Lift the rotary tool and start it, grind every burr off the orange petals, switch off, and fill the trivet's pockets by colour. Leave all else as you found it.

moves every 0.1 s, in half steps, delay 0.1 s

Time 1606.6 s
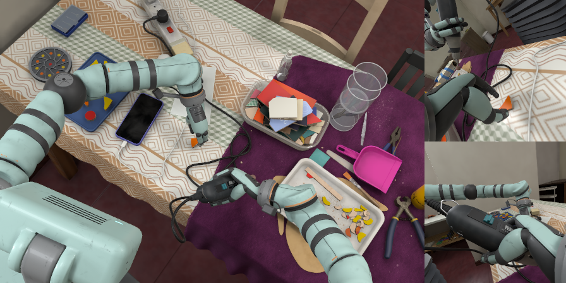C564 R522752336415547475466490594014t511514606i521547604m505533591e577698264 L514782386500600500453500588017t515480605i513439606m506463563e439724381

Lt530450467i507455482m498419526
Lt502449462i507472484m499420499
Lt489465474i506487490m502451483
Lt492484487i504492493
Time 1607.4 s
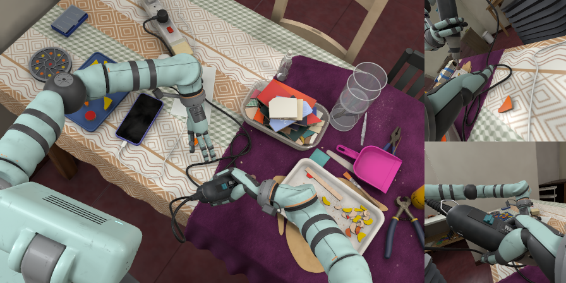C564 R522752336415547475466490594014t511514606i521547604m505533591e577698264 L514782386500600500453500588017t548415566i523385587m504386598e439724381

Lt484514510i501516510m500547450
Lt489507503i500509505m500513464
Lt495503500i500504502
Lt498502499m500500495
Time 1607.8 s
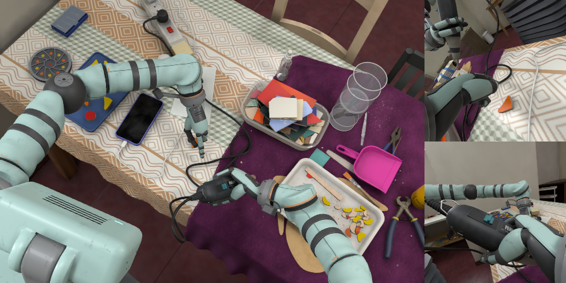C564 R522752336415547475466490594014t511514606i521547604m505533591e577698264 L514782386500600500453500588000t530432580i524405601m504466559e439724381

Lt500502500m500500497
L494496502498494504500
L490496506496486508500t499501500
L483496514493476516500t499501500e505508496
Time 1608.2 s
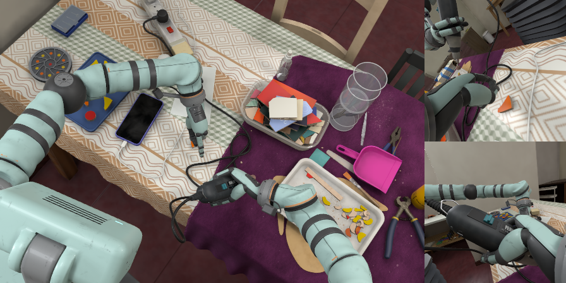C564 R522752336415547475466490594014t511514606i521547604m505533591e577698264 L514782386499600500452500588000t528434579i524407602m504466554e439724381

L478494521490466522500e505514496
L475496524488460526500e505510496
L472496526489456527500e505508496
L472494526489458527500e506508495
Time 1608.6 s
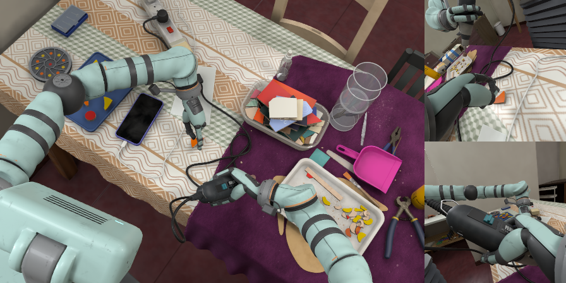C564 R522752336415547475466490594014t511514606i521547604m505533591e577698264 L508782391482598488430496571000t527435579i524407602m504466553e438725381

L474496522489462525500e509508495
L480498514491472518500e509508495
L487496509495482512500e509506495
Le512504495
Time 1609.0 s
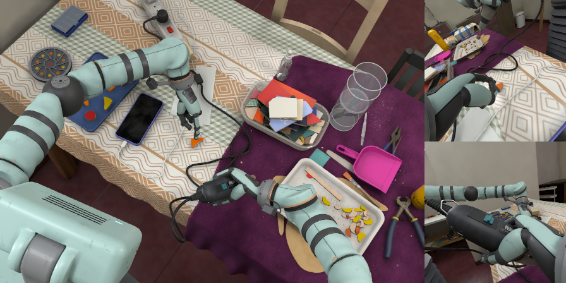C564 R522752336415547475466490594014t511514606i521547604m505533591e577698264 L504781396472593476416488553000t527435579i524407602m504466553e438726380

hold
hold
L497496497
hold
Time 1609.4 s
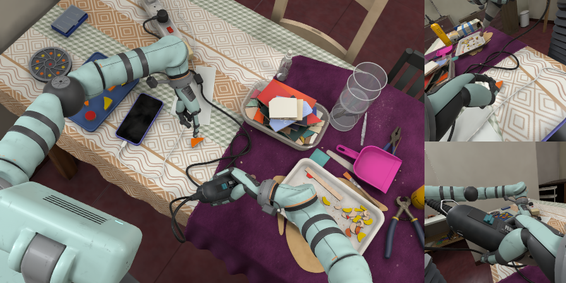C564 R522752336415547475466490594014t511514606i521547604m505533591e577698264 L503781396470592474415486550000t527435579i524407602m504466553e438727380

L499496498500498500500
hold
hold
hold
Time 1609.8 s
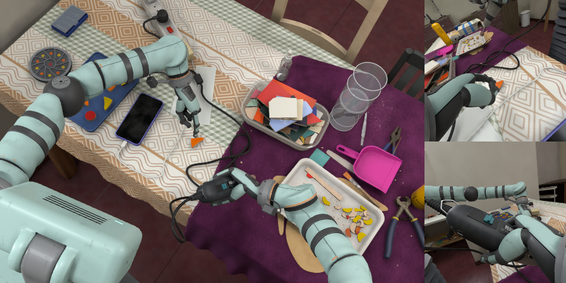C564 R522752336415547475466490594014t511514606i521547604m505533591e577698264 L503782397470592474414486550000t527435579i524407602m504466553e438727380

R494496502 L496504495
R488498508502504499500 L496514495
R479502515502506499500 L496518495
R470502520501506502500 L496516495
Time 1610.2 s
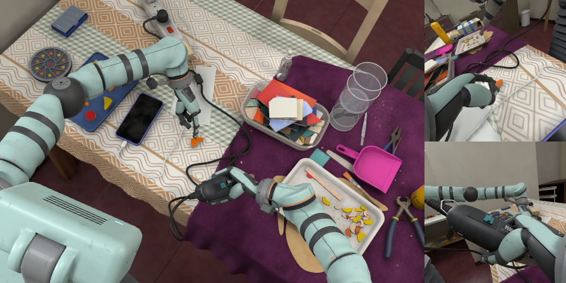C564 R520752338415547476468490594014t511514606i521547604m505533591e576699265 L503784396470592474414486550000t527435579i524407602m504466553e439728380

R467502526503508503500 L497514497
R465504527503510503500 L497512497
R465506527503510503500 L496512495i498502501
R464506528504510502500 L497514497
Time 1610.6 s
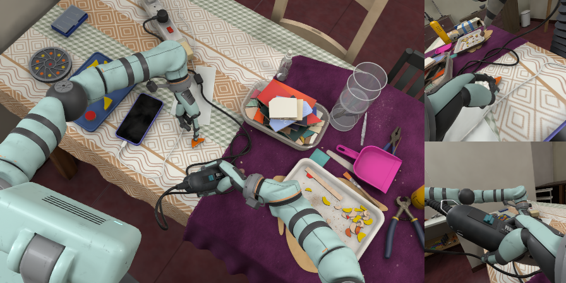C564 R514754343413546481473488596014t511514606i521547604m505533591e575702269 L503786396471592474414487550000t527435579i527404601m504466553e440729379

R465506530504510502500
R465506530503510503500 Li496507503
R466506528503510503500 Li495508503
R465504527503510500500 Li493508503
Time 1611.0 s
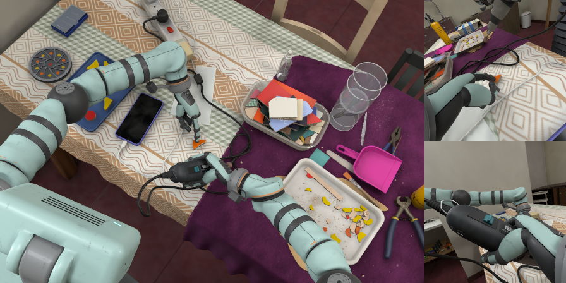C564 R505756351411544488480485597014t511514606i521547604m505533591e572709274 L503787396472592473414489550000t527435579i529401599m504466553e440730379

R464504528503510500500 Li492508503
R465504530503510503500 Li492508504
R468504527503510503500 Li493509504
R471506525501508502500 Li492510505
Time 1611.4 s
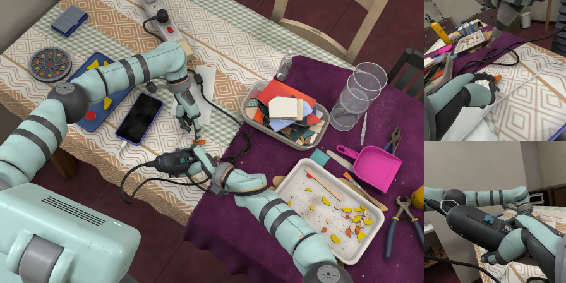C564 R498758357410542494486484598014t511514606i521547604m505533591e570714278 L503787396472592472414489550000t527435579i529402598m504466553e440730379

R479506518501506502500 Li492511505
R485504513 Li491512505
R489504509 Li491513505
R492506506 Li491514505
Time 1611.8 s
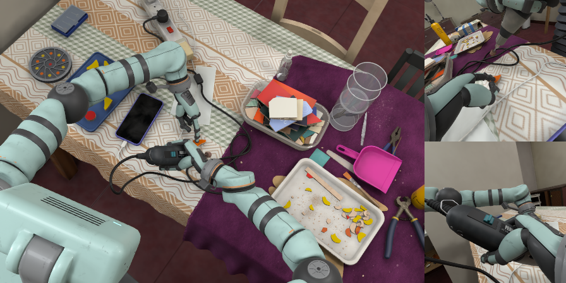C564 R493760362409541498491483598014t511514606i521547604m505533591e567719281 L504787396472592472414489550000t527435579i528402599m504466553e440730379

R492506506 Li490515505
R492504506 Li490516506
R492504506 Li490517506
R492504506 L493510501i489518506
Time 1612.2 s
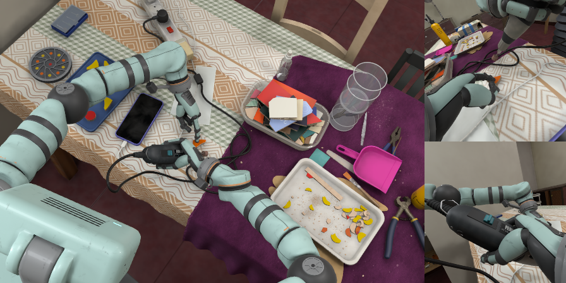C564 R491762363409541499491483598014t511514606i521547604m505533591e565721283 L504787396473592472414489550000t527435579i527403600m504466553e441730379

R494504508 Li489519506
R494504508 Li490520505
R492506506
R492506506
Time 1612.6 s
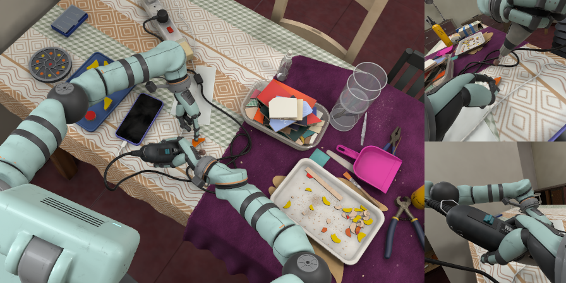C564 R489764365409541499491483598014t511514606i521547604m505533591e563723285 L504786396473592472414490550000t527435579i524406602m504466553e440730379

R494504508 Li492519504
R495504507
R495502504
R497500503
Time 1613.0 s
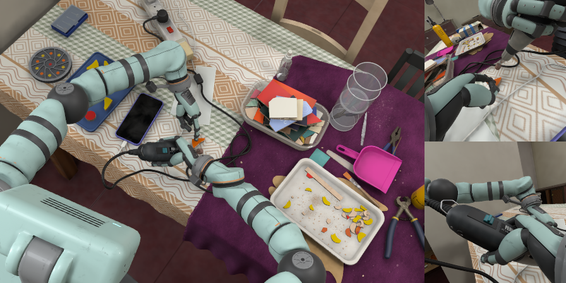C564 R488766366409541499491483598014t511514606i521547604m505533591e561724286 L504786396474592472414491550000t527435579i524407602m504466553e440730379

hold
hold
hold
hold
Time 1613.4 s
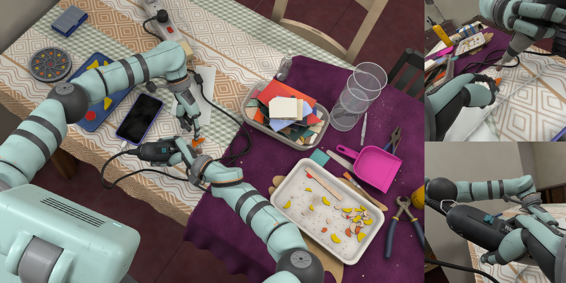C564 R488766366409541499491483598014t511514606i521547604m505533591e561724286 L504786396474592472414491550000t527435579i524407602m504466553e440730379

hold
R500496503
hold
hold
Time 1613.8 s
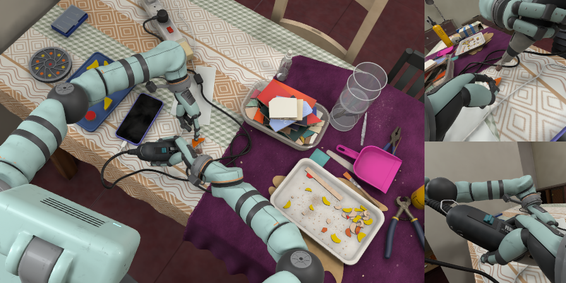C564 R488766367409541499491482598014t511514606i521547604m505533591e561724286 L504786396474592472414491550000t527435579i524407602m504466553e440730379

Li493519503
hold
hold
hold
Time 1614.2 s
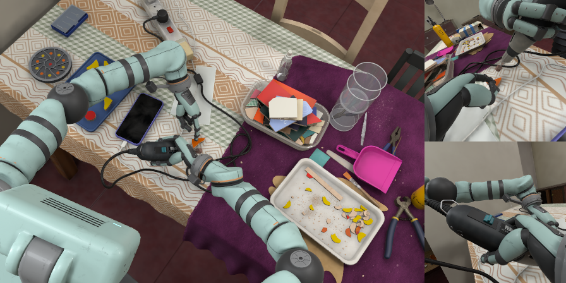C564 R488766367409541499491482598014t511514606i521547604m505533591e561724286 L504786396474592472414491550000t527435579i524408602m504466553e440730379

R500504503502498499500 Li493519504
R498510507502494499500 Li493520504
R495510507502494499500
R494506508
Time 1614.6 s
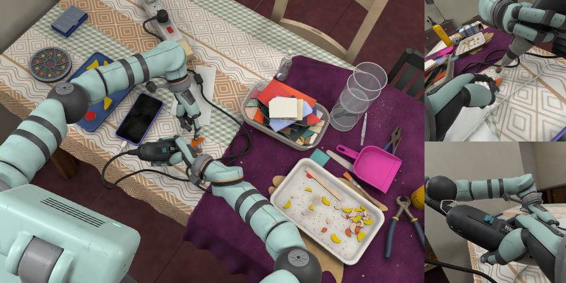C564 R488768367409541497488482598014t511514606i521547604m505533591e559725288 L504786396474592472414491550000t527435579i524409602m504466553e440730379

R495504507502498499500 Li493518504
hold
R498498501 Li494517504
Li494516504
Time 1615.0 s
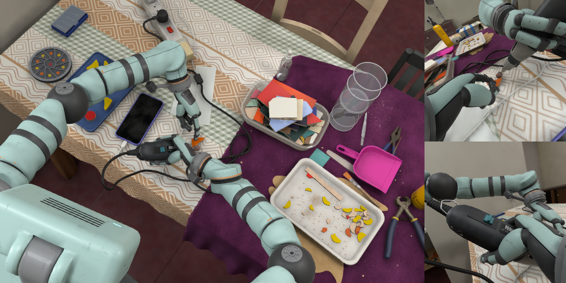C564 R487769368409541496487481597014t511514606i521547604m505533591e558726289 L504786396474592472414491550000t527435579i524409602m504466553e440730379

R498496501
Li494515503
R500496500
hold
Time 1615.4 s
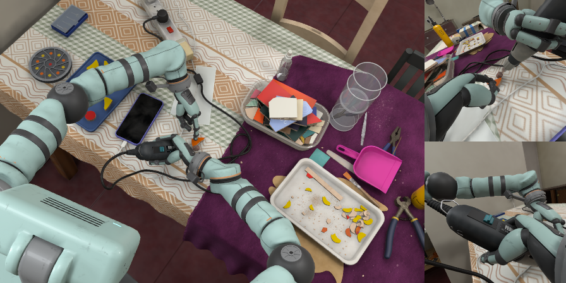C564 R486769369409541496487481597014t511514606i521547604m505533591e558726289 L504786396474592472414491550000t527435579i524409603m504466553e440730379

hold
Li494514503
R502496499500498500500
R500496497500496500500
